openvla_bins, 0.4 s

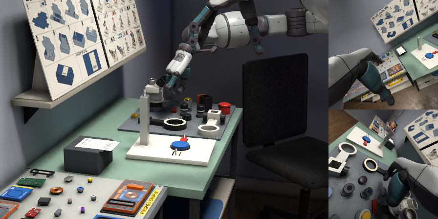R 39 -56 2106, -14 93 34, -55 21 -81, 14, tips 24 33 133, 26 81 135, 9 54 87. L 149 -149 1282, -1 95 30, 98 8 -21, 119, tips 22 14 152, 30 -130 154, 6 -130 154. Base. Camera 662, 1 -96 -30

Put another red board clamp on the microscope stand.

129 128 126 129 130 128 10 128 133 129 129 123 128 128 128 128 128 128 128 128 128 128 255 128 128 128 128 128 128 128 128 128 128 128 128
